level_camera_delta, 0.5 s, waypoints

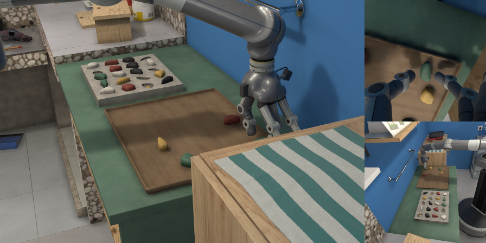R 171 582 1070, 0 100 0, 55 0 -83, 40, tips 0 -33 176, 30 123 158, 0 30 178, -30 123 158. Base. Camera 628, -2 45 89, 100 5 0

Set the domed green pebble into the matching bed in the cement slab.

R501515499500501499482t500509500i500501499m500491500r500501499 B500500500
